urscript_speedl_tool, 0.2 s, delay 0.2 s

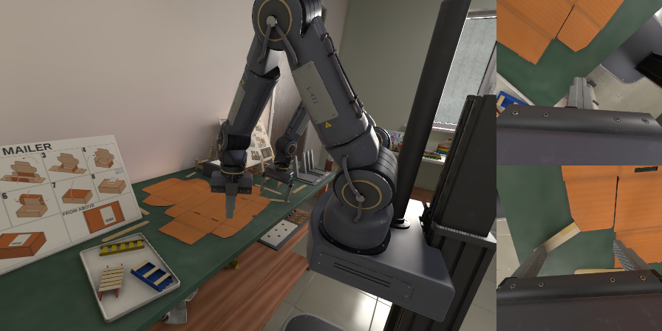R 154 440 1000, -9 99 5, -88 -10 47, 110. L -23 353 635, 0 100 0, 100 0 6, 0. Base. Camera 461, 3 30 95, 100 -9 0

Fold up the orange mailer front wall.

speedl(in_tool([-0.006, 0.006, -0.067, 0.00, 0.00, 0.00]), a=5) # right
rq_move(0) # right
speedl(in_tool([0.130, 0.079, 0.036, 0.00, 0.02, 0.51]), a=5) # left
rq_move(254) # left
set_base([0.000, 0.000, 0.00])
